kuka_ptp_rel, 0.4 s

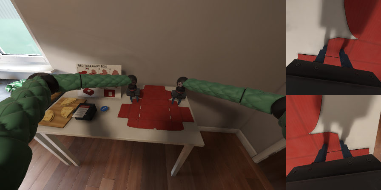R joints 78 42 -93 90 84 -76 49, 848 -216 14, 0 7 -100, 0 -100 -7, 41. L joints 84 36 -102 89 88 -71 54, 847 143 14, 0 -7 -100, 0 -100 7, 41. Torso joints 649. Base. Head 5 38. Camera 151 7 640, 78 7 -62, 9 -100 0

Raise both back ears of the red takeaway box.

R: PTP_REL {A1 0.26, A2 0.55, A3 0.89, A4 0.75, A5 0.82, A6 0.06, A7 0.03}
R: GRIP(40.4)
L: PTP_REL {A1 1.05, A2 0.36, A3 -0.14, A4 0.72, A5 1.19, A6 0.32, A7 0.10}
L: GRIP(40.0)
SET_torso({t1 -0.8})
